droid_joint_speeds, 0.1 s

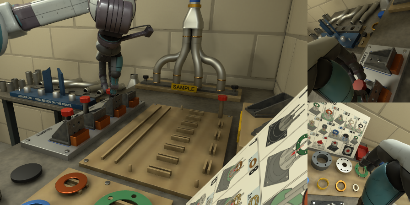R joints 137 57 -69 115 73 -106 68, 691 -275 322, 0 0 -100, 95 -32 0, 119, tips 21 -14 152, 30 130 154, 6 130 155. L joints -33 139 64 100 117 -113 -163, 655 262 94, -1 -1 -100, 80 -59 0, 19, tips 22 -37 153, 34 -76 154, 8 -77 154. Torso joints 322. Base. Camera 1091 -311 295, -41 85 -33, 90 44 2

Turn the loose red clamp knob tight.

[0.00, 0.00, 0.00, 0.00, 0.00, 0.00, 0.00, 0.00, 0.000, 0.000, 0.000, 0.000, 0.000, 0.000, 0.000, 0.000, 0.000, 0.00, 0.00, 0.00, 0.00, 0.00, 0.00, 0.00, 0.97, -0.002, 0.065, 0.025, 0.006, -0.037, 0.014, 0.002, -0.032, 0.014, 0.000, 0.000, 0.000, 0.00]
